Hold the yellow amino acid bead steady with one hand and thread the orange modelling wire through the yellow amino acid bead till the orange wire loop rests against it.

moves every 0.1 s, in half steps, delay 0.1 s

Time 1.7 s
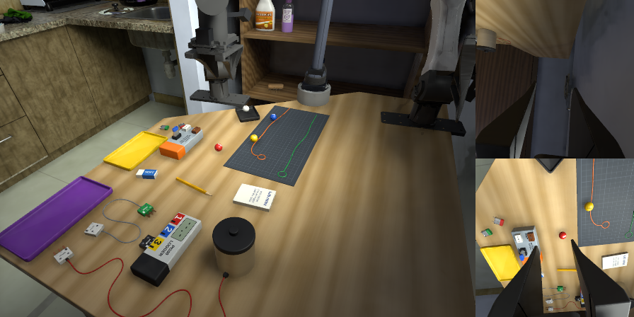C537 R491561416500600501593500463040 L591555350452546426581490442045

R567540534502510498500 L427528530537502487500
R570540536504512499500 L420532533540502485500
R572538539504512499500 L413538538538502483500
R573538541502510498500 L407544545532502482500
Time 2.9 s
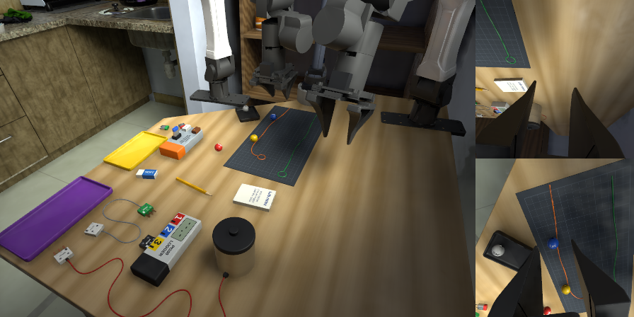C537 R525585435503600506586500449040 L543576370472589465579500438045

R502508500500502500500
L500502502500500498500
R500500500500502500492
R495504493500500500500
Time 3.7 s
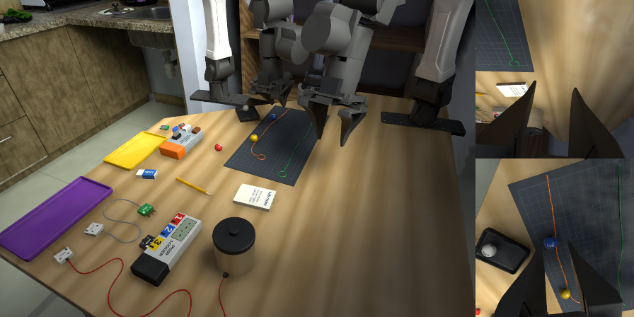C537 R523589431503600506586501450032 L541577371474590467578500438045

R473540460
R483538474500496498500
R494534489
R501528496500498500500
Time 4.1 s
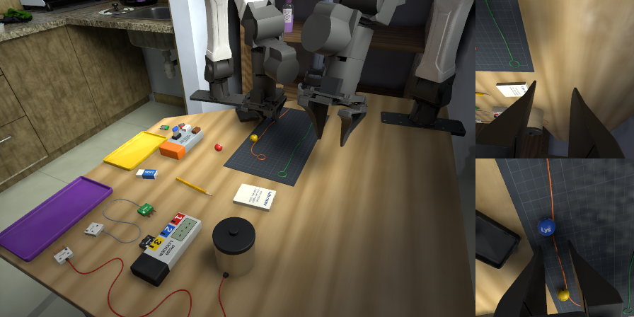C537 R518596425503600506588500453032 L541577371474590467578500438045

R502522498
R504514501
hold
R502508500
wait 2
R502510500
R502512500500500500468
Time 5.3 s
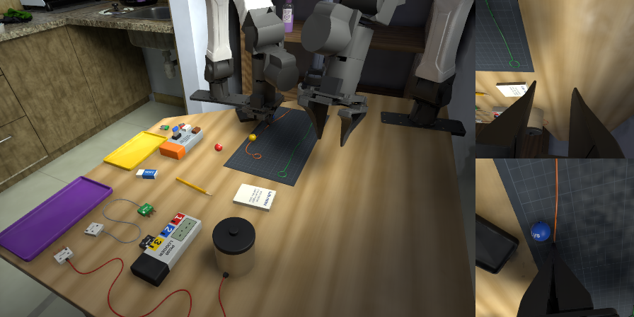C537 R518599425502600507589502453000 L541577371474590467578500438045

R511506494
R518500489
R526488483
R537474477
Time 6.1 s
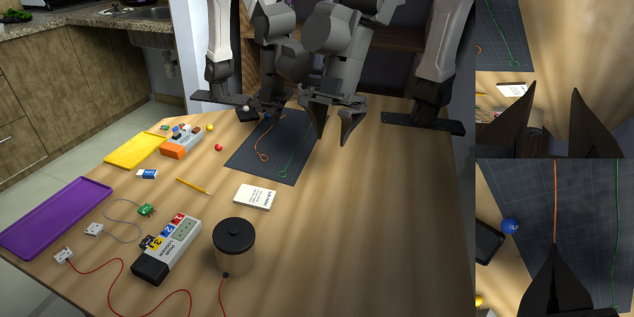C537 R523592422502600506588501453000 L541577371474590467578500438045

R506440499
R506442501
R506448501
R507456497
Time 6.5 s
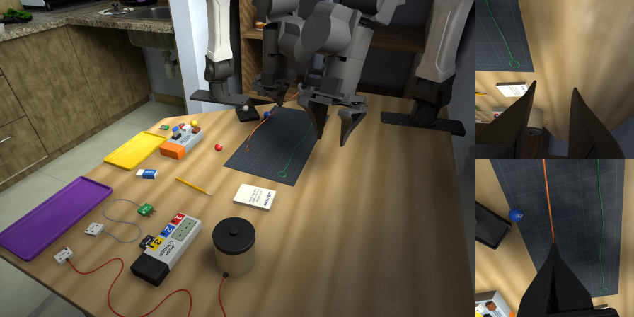C537 R524582421502600506588501453000 L541577371474590467578500438045

R505470497
R502484498
hold
R504498501500500498500
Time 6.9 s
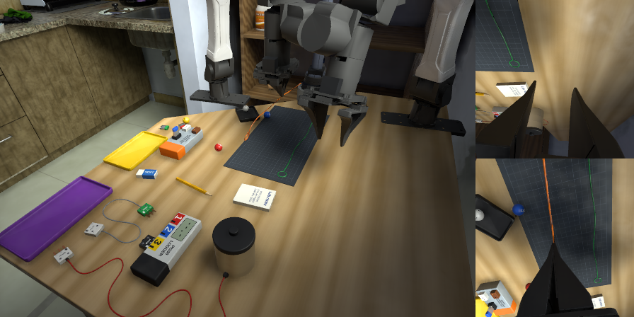C537 R524576421502600506588501453000 L541577371474590467578500438045

hold
hold
hold
hold
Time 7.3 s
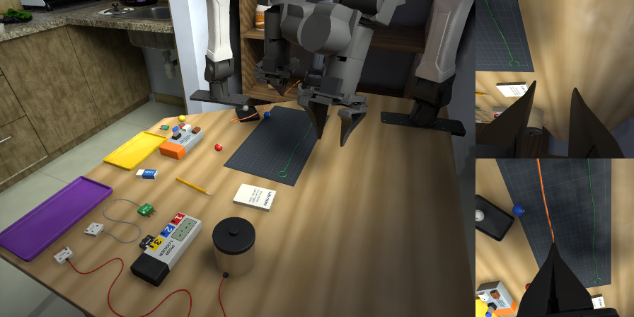C537 R525575421503600506588500453000 L541577371474590467578500438045

hold
hold
hold
hold
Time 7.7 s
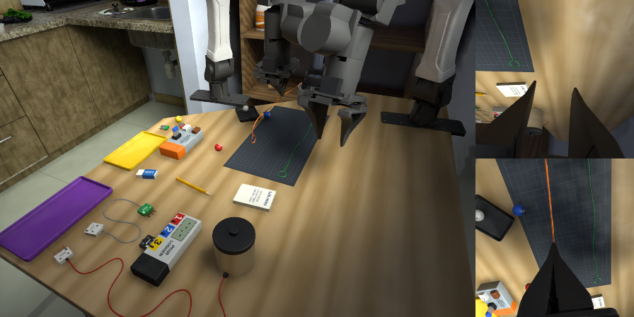C537 R525575421503600506588500453000 L541577371474590467578500438045

hold
hold
hold
hold
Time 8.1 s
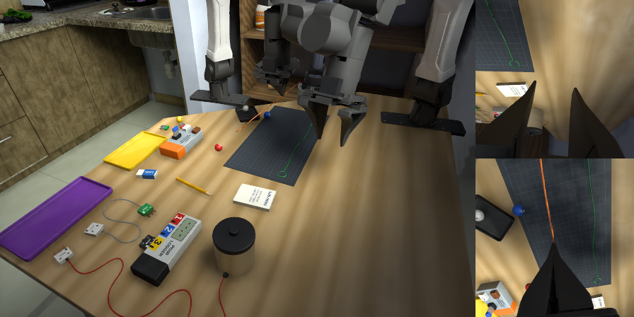C537 R525575421503600506588500453000 L541577371474590467578500438045

hold
hold
hold
hold
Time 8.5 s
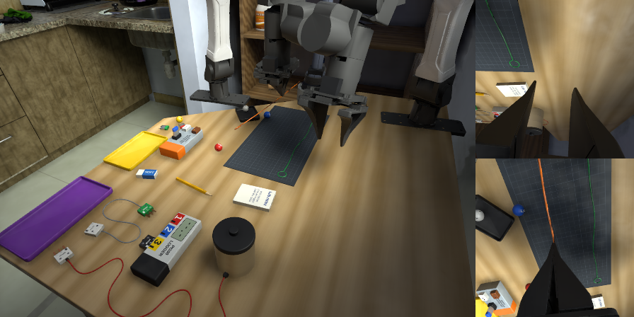C537 R525575421503600506588500453000 L541577371474590467578500438045

hold
hold
hold
hold
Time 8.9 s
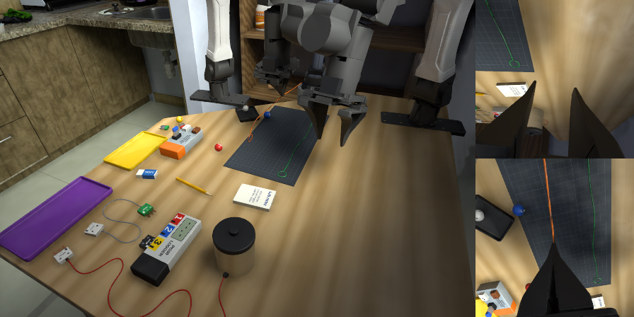C537 R525575421503600506588500453000 L541577371474590467578500438045

hold
hold
hold
hold
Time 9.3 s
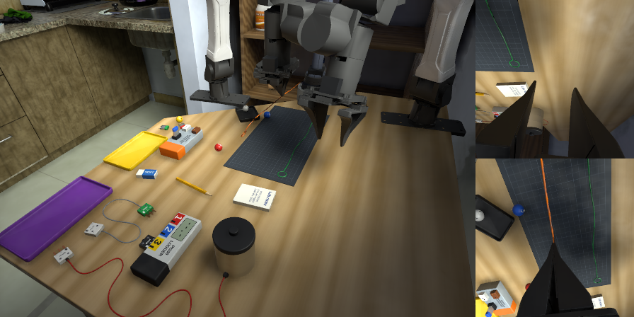C537 R525575421503600506588500453000 L541577371474590467578500438045

hold
hold
hold
hold
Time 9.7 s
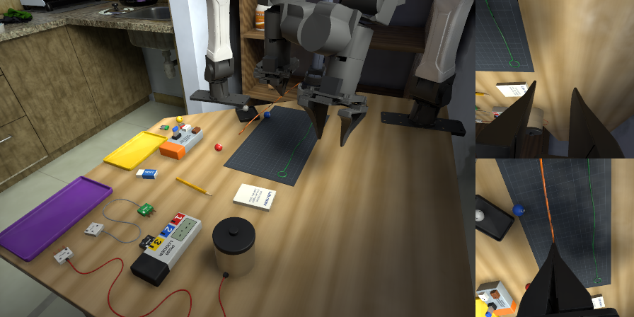C537 R525575421503600506588500453000 L541577371474590467578500438045

hold
hold
R500514498496496501500
R501532496491492502500
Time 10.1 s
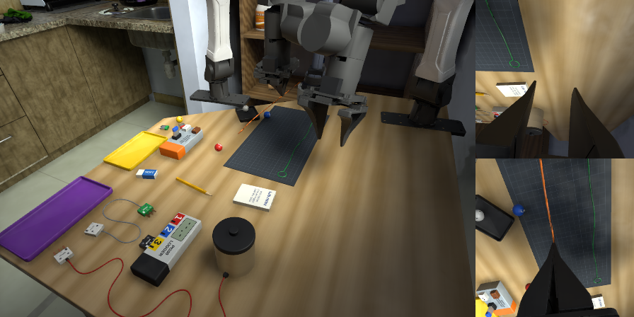C537 R525575421503600506588500453000 L541577371474590467578500438045

R500552492487488505500
R498564489486486507500
R498568491489488506500
R499564496491492504500
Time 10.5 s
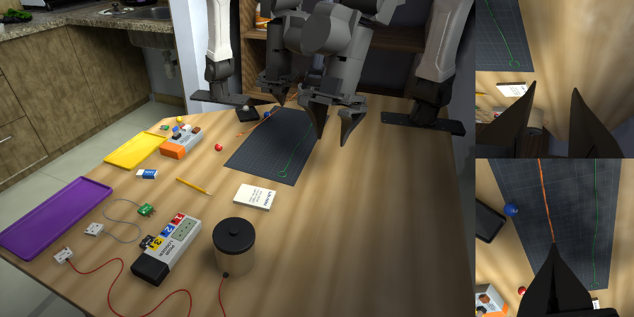C537 R525584420500600499591500459000 L541577371474590467578500438045

R500552500
R500540502
R500528502
R498522500500500500516
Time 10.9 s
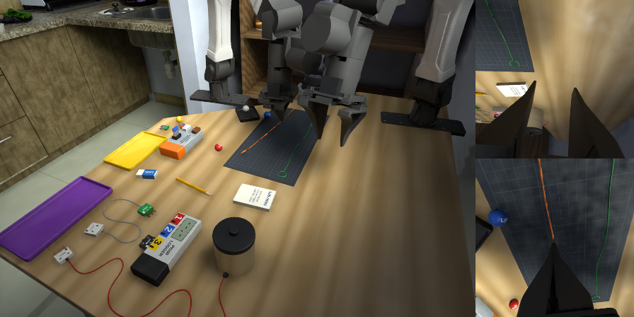C537 R525594419498600495593500462000 L541577371474590467578500438045

hold
hold
hold
R500500500
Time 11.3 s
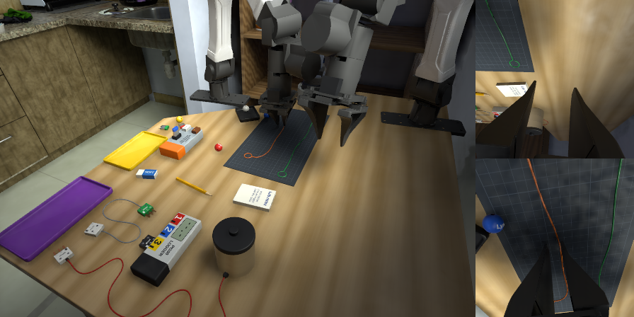C537 R525596419499600495592500462016 L541577371474590467578500438045

R500490498
R500474498
R500456502
R495444505500504500500
R484438509500510500500
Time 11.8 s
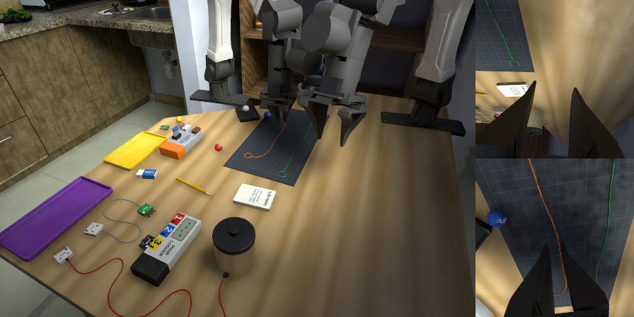C537 R525592419498600495593500462016 L541577371474590467578500438045

R475440511500516502500
R473448511500516502500
R480460508500514500500
R489478506
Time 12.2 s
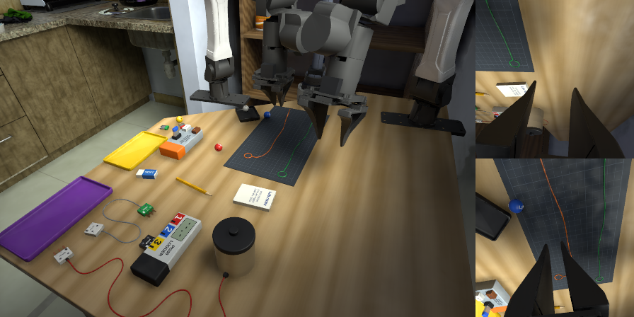C537 R521581421497600495589500455016 L541577371474590467578500438045

R493490503500504500500
hold
hold
R490500500500510500526 L500500510502498498495
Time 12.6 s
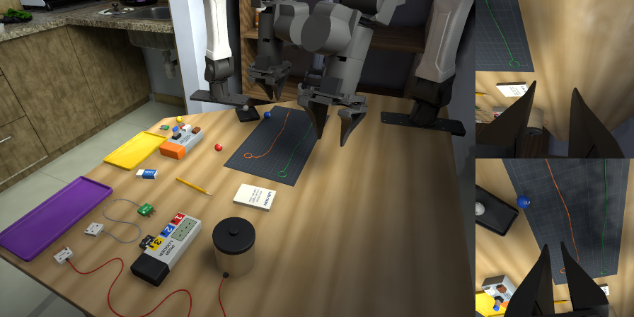C537 R519579421497600495588500452016 L541577371474590467578500438045

R475502501500520500500 L498498522505496497500
R458502506500530498500 L495500536507494495500
R447502510500536498500 L491500545509494494500
R440502513500540498500 L490502551509494494500
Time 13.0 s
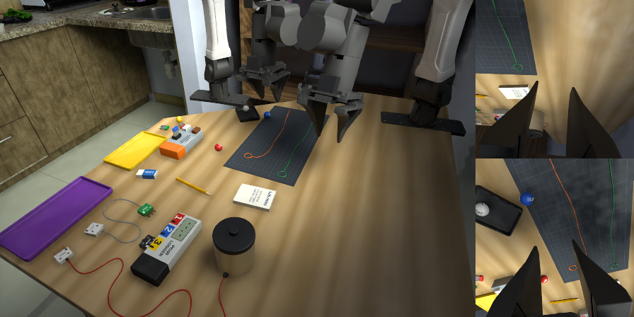C537 R515579422497600496582500443042 L541577375475592468580501440040

R438502516500542500500 L488504551509492494500
R438500516500544500500 L489504553509492494500
R436502516502544498500 L491502555509492494500
R436504514502542498500 L491502555509492494500
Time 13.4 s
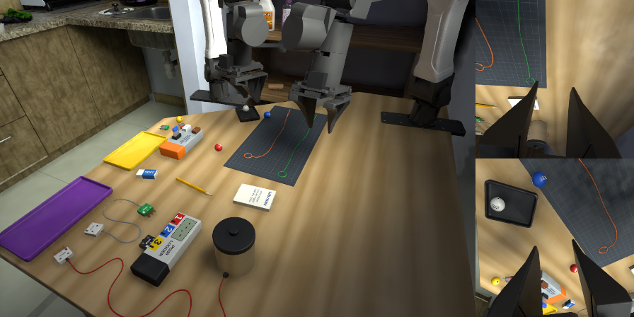C537 R504579424496600496564499423042 L538578385480594474582502443040

R438506514500542498500 L487504553509492494500
R438504514500542498500 L487504555509494494500
R436504514500542498500 L487502556511494494500
R438504512500542498500 L488502559511492494500
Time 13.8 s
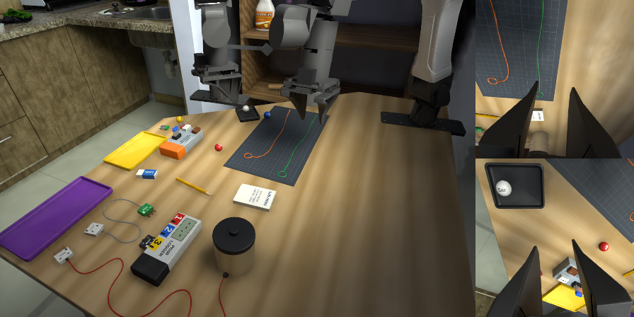C537 R492580426496600497540499408042 L536578395485597479585502447040

R440502513500542498500 L488502559509492494500
R440500513502542498500 L487500556509492494500
R438500514502542498500 L487498555511494494500
R436502514500542498500 L487496555511494494500
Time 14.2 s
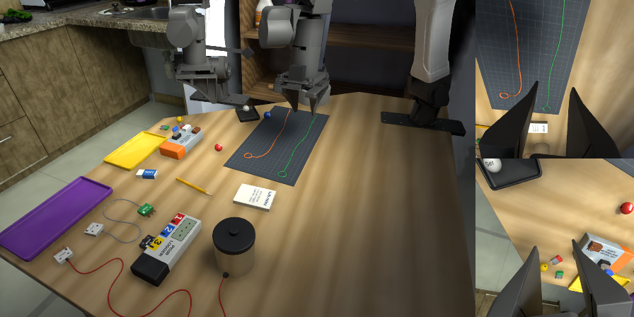C537 R480581428496600499513499401042 L534579406489598485587502451040

R436504514500542498500 L489498555511492494500
R442504513500540498500 L491500555509492494500
R449504512500540498500 L493502556512492492500
R455508511498542498500 L491506555512492492500
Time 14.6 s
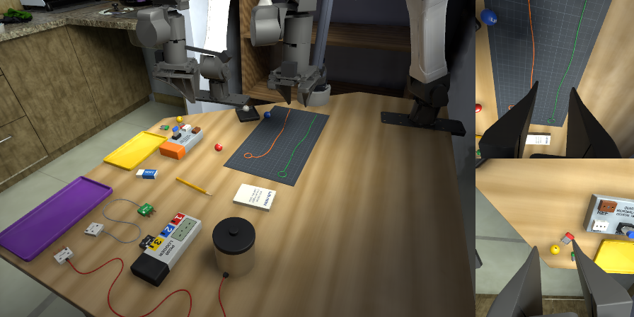C537 R468581430497600500486500401042 L532578416493599492589502455040

R462514509498542498500 L489510555514492493500
R470520508500542498500 L488516549514490493500
R476524505500540498500 L491522543514490493500
R489524504498536498500 L496526528512492492500
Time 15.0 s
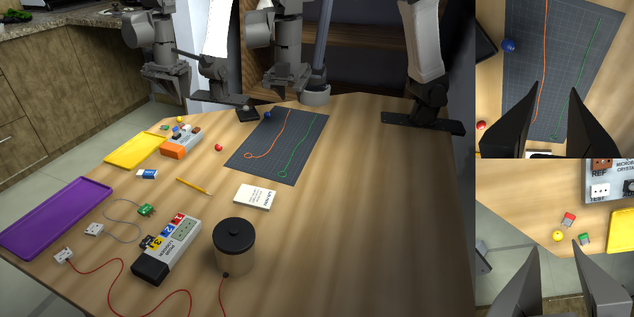C537 R461583432497600501459500409042 L530580426498600500592501460040

R496522501498528498500 L499524514509494494500
R500514500500516500500 L501516506507496497500
R500506498500506500500 L500508502
R500502500
